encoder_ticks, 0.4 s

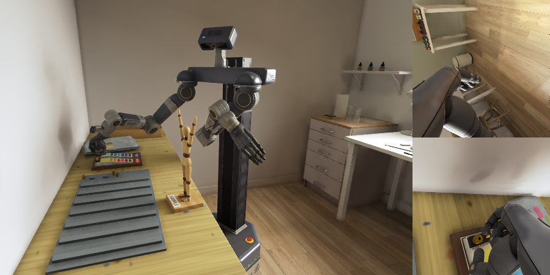R joints 42 50 -58 78 4 -101 80, 554 -382 78, 0 0 -100, 31 -95 0, 13, tips 17 27 106, 17 67 107, 6 43 73, -10 40 63, -22 40 57. L joints -69 45 81 135 -95 -94 -35, 199 341 186, -70 29 -65, -58 -76 29, 96, tips 15 12 123, 21 -106 124, 4 -106 125, -13 -107 122, -28 -104 102. Torso joints 515. Base. Camera 1057 882 533, -70 -66 -27, -69 72 1
2531,2615,1390,2933,2097,897,2956,13,17,27,106,17,67,107,6,43,73,-10,40,63,-22,40,57,1263,2565,2967,3585,963,984,1648,96,15,12,123,21,-106,124,4,-106,125,-13,-107,122,-28,-104,102,515,0,0,2048

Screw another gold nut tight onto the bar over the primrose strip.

2626,2568,1280,3118,2195,1042,2673,13,16,27,106,17,68,108,6,43,74,-10,40,66,-22,40,59,1263,2565,2968,3584,964,984,1648,96,15,12,123,21,-106,124,4,-106,125,-13,-107,122,-28,-104,102,516,0,0,2048
